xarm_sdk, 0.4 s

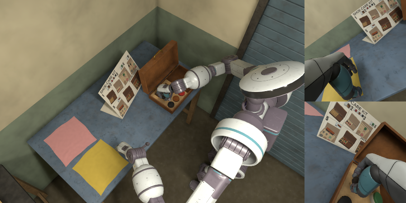R 583 -93 83, -5 -4 -100, 99 -10 -5, 19, tips 22 38 153, 29 78 154, 6 76 154. L 540 413 102, 1 0 -100, -100 4 -1, 50, tips 21 -23 153, 30 -93 155, 5 -93 155. Base. Camera 105 748 1608, 30 -43 -85, -83 -56 0
right.set_servo_cartesian([583.3, -93.1, 82.7, -177.2, 2.7, 84.5])
right.set_gripper_position(135)
right.move_thumb(21.9, 38.0, 152.8)
right.move_index(29.3, 78.1, 154.4)
right.move_middle(5.6, 76.5, 153.9)
left.set_servo_cartesian([540.2, 412.7, 102.1, -179.7, -0.2, -92.0])
left.set_gripper_position(355)
left.move_thumb(21.5, -23.2, 153.2)
left.move_index(29.7, -93.3, 154.6)
left.move_middle(5.3, -93.3, 154.7)
base.move(0.0, 0.0, 0.0)

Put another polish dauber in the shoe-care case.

right.set_servo_cartesian([583.2, -93.1, 82.9, -177.2, 2.7, 84.5])
right.set_gripper_position(139)
right.move_thumb(22.8, 37.7, 153.0)
right.move_index(29.3, 79.1, 154.4)
right.move_middle(5.5, 77.4, 153.9)
left.set_servo_cartesian([540.1, 412.9, 102.1, -179.7, -0.2, -92.0])
left.set_gripper_position(356)
left.move_thumb(21.5, -22.9, 153.2)
left.move_index(29.7, -93.4, 154.6)
left.move_middle(5.4, -93.3, 154.7)
base.move(0.0, -0.1, 0.0)
